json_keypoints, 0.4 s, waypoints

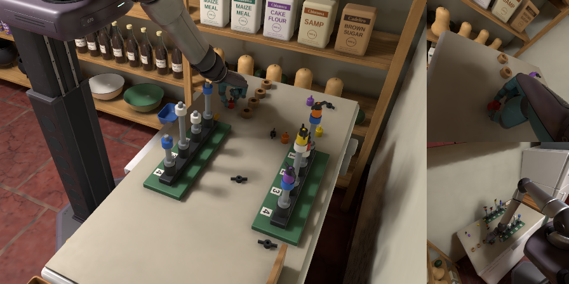R 436 229 35, 1 3 -100, 45 89 3, 9, tips 15 29 124, 16 62 126, 6 44 70, -10 40 62, -21 40 56. Base. Camera 870 -681 739, -36 66 -66, 88 48 0
{"arm": {"points": [434.1, 225.8, 154.7, 429.1, 216.3, 34.3, 442.1, 241.9, 35.2], "thumb": [15.1, 28.9, 124.3], "index": [15.7, 61.5, 125.6], "middle": [6.3, 43.6, 70.4], "ring": [-9.6, 40.3, 62.0], "little": [-20.8, 40.0, 55.8]}, "base": [0.0, 0.0, 0.000]}

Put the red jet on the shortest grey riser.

{"arm": {"points": [445.5, 207.3, 231.8, 442.1, 201.6, 111.5, 451.8, 219.1, 112.1], "thumb": [16.0, 39.7, 121.5], "index": [17.1, 51.5, 122.6], "middle": [6.3, 43.7, 66.0], "ring": [-9.6, 40.7, 57.8], "little": [-20.8, 40.2, 53.4]}, "base": [-0.2, 0.0, 0.000]}
